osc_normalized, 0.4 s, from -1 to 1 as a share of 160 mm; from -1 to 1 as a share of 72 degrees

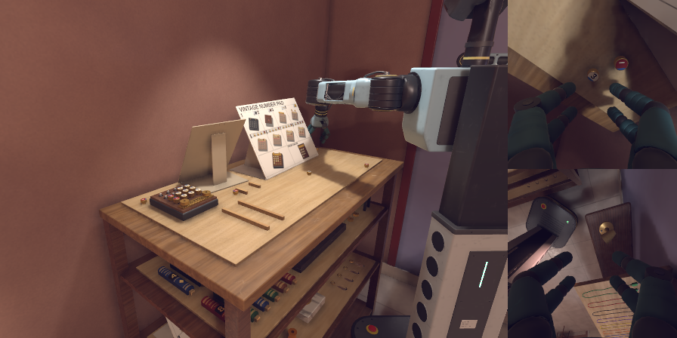R 387 -240 219, -12 -9 -99, 58 -81 0, 49, tips 19 -32 131, 19 32 131, -19 32 131, -19 -32 131. L 651 299 63, 25 3 -97, -9 100 1, 41, tips 18 29 131, 19 -28 131, -19 -29 131, -19 29 131. Base. Camera -834 632 418, 95 -1 -33, -1 -100 0

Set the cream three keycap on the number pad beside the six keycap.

[0.002, -0.002, -0.001, 0.000, 0.000, 0.000, 0.14, 0.000, 0.000, 0.000, 0.000, 0.000, 0.000, 0.000, 0.000, 0.000, 0.000, 0.000, 0.000, -0.001, 0.005, -0.007, 0.000, 0.000, 0.000, 0.26, 0.000, 0.000, 0.000, 0.000, 0.000, 0.000, 0.000, 0.000, 0.000, 0.000, 0.000, 0.000, 0.000, 0.000, 0.000]
